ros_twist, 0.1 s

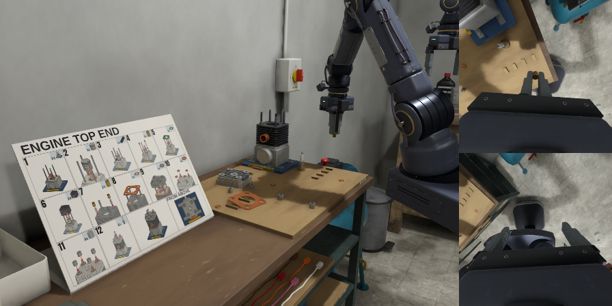R 340 -125 1209, 0 0 -100, 0 -100 0, 110. L 432 219 1007, 0 1 -100, 11 -99 -1, 11. Base. Camera -725 959 1298, 92 -28 -27, -29 -96 0

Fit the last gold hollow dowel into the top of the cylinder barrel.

right_twist: {linear: {x: 0.000, y: 0.000, z: 0.000}, angular: {x: 0.00, y: 0.00, z: 0.00}}
right_gripper: {position: 0.110}
left_twist: {linear: {x: 0.083, y: 0.090, z: 0.164}, angular: {x: 0.04, y: -0.01, z: 0.91}}
left_gripper: {position: 0.000}
cmd_vel: {linear: {x: 0.000, y: 0.000}, angular: {z: 0.00}}
